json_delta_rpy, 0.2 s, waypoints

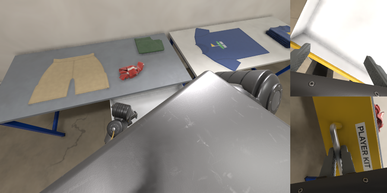R 102 -192 701, 95 -9 -31, 30 -13 95, 12. L 313 -62 871, 0 0 -100, 0 -100 0, 110. Base. Head -37 61. Camera 107 -43 1545, 38 -29 -88, -61 -79 0

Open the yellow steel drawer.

{"right": {"position": {"x": -24.2, "y": 10.9, "z": -0.9}, "rotation": {"roll": 0.6, "pitch": 0.9, "yaw": 0.2}, "grip": 0.00}, "left": {"position": {"x": -2.5, "y": 1.5, "z": 1.1}, "rotation": {"roll": -0.1, "pitch": -0.2, "yaw": 0.0}}}
